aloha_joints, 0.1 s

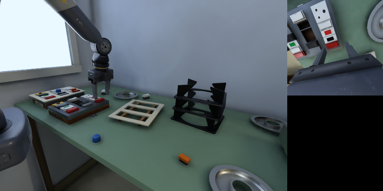R joints -8 37 97 10 47 -103, 465 89 878, -3 13 -99, 97 25 0, 63. Torso joints 490. Base. Camera 198 -523 1085, 63 71 -32, 75 -66 1
[-0.144, 0.643, 1.695, 0.181, 0.822, -1.801, 0.57, 0.490, 0.000, 0.000, 0.000]

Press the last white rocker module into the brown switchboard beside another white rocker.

[-0.121, 0.702, 1.511, 0.138, 0.934, -1.704, 0.57, 0.490, 0.000, 0.000, 0.000]
